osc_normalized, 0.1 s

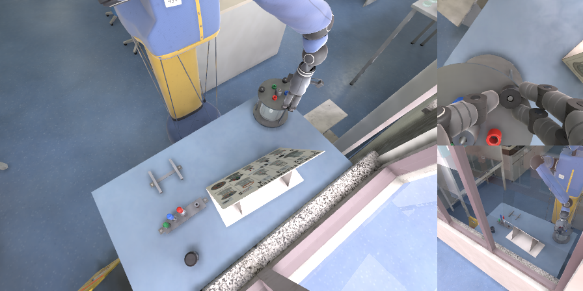R 673 202 192, -1 0 -100, 60 -80 -1, 19, tips 0 -26 176, 15 20 179, -15 13 178. Base. Camera 962 -373 922, -35 24 -90, 55 83 0

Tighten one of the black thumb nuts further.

[0.000, 0.000, 0.000, 0.000, 0.000, -0.018, 0.78, 0.000, 0.000, 0.000, 0.000, 0.000, 0.000, 0.000, -0.010, -0.002, 0.000, 0.000, 0.000]
